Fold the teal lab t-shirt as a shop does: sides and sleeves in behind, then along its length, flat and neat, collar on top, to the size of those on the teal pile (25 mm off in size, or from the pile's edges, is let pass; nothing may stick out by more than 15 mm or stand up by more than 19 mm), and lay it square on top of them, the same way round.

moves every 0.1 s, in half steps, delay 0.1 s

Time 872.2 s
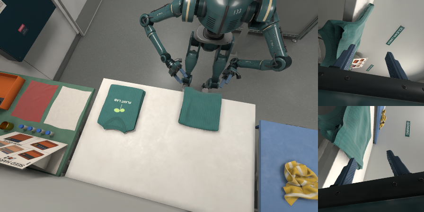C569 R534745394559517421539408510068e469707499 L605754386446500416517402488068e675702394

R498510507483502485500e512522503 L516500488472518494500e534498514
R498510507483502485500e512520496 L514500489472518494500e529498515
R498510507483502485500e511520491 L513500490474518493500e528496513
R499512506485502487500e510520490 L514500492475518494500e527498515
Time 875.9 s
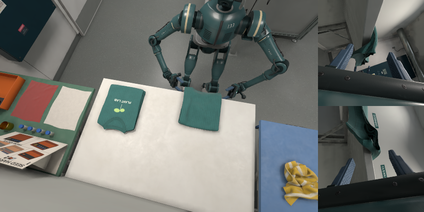C569 R534775395555464424511413549076e480748490 L611776377417465457512414549076e692728405

R527488473481500505500e511514456 L466486489481500505500e484524502
R532490475490500503500e511512466 L462490494490500503500
R537492479e513512477 L459494499
R542494482 L457496500499500498500
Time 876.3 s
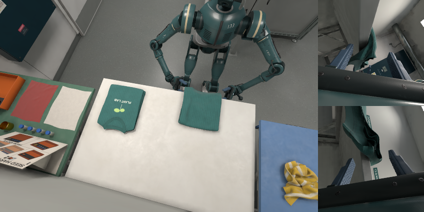C569 R540773391556459428513419556076e482750484 L605774375418459461514419557076e690732405

R539498485500500500500 L457496503
R536498487 L461496505498500501500
R527500492498500501500 L469500506
R515500496
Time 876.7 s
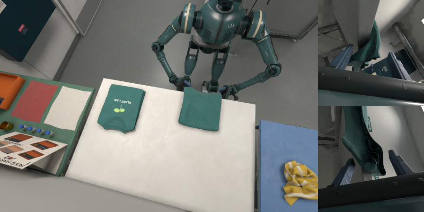C569 R548773387556458428513419557076e486754480 L596773376418458461514419557076e684734403

hold
hold
L500500500
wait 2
L499498498
hold
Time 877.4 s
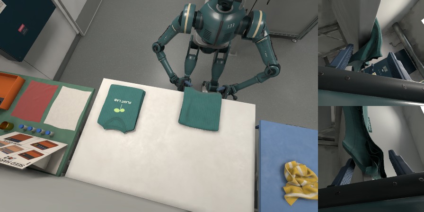C569 R549773387556458428513419557076e487754480 L595773376418458461514419557076e684735403

hold
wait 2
R501498502500500500490 L501498502500500500490
R501494502500500500480 L501494502500500500480
R500492503503500498500 L500492503503500498500
